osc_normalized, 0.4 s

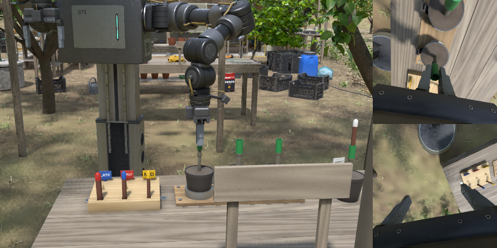R 370 -115 487, 0 0 -100, 0 100 0, 110. L 499 443 197, 0 0 -100, 98 21 0, 17. Base. Camera 1736 555 588, -96 -12 -26, -13 99 0

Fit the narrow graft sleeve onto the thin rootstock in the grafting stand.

[0.000, 0.000, 0.000, 0.000, 0.000, 0.000, -1.00, 0.001, 0.001, -0.064, 0.000, 0.000, 0.000, 0.76, 0.000, 0.000, 0.000]
